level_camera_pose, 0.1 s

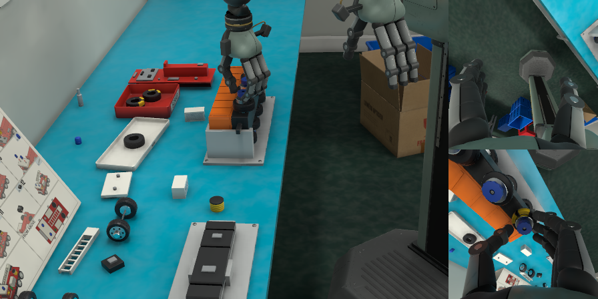R -5 647 1441, -1 100 0, 76 1 -65, 34, tips 0 -26 145, 23 25 147, 0 25 147, -23 24 147. L 236 489 1163, 0 100 0, -49 0 87, 126, tips 0 76 145, 23 -74 147, 0 -74 147, -23 -74 147. Base. Camera 808, -3 49 87, 100 7 0
R499662610499600500576501435034t500500500i500500500m500500500r500500500 L559622541500600500451500587126t500500500i500500500m500500500r500500500 B500500500

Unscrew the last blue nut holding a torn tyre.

R499662610500600499537500407033
